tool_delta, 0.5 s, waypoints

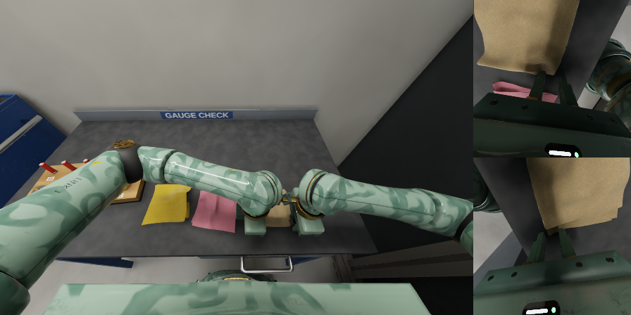R 178 498 141, 3 100 0, -1 0 100, 26. L 44 498 140, 0 100 0, -1 0 -100, 26. Base. Head 0 52. Camera 1344, 0 79 62, 100 0 0

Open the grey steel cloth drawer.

R497500487500500500500 L498500490
